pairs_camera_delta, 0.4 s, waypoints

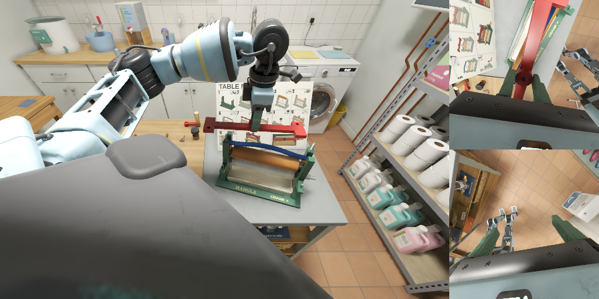R 414 281 73, -1 70 71, 71 50 -49, 110. L 90 -81 498, -2 69 72, -6 72 -69, 34. Base. Head 45 46. Camera 577, 0 -70 -72

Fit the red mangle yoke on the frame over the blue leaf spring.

R: position x=+0 y=+0 z=+1 rotation rx=+0.3 ry=+0.2 rz=-0.3 | L: position x=+50 y=+15 z=-2 rotation rx=-1.3 ry=+10.4 rz=+8.4 grip=-9 | base forward=+0 left=+0 turn_left=+0.0 | head pan=-0.1 tilt=+0.0
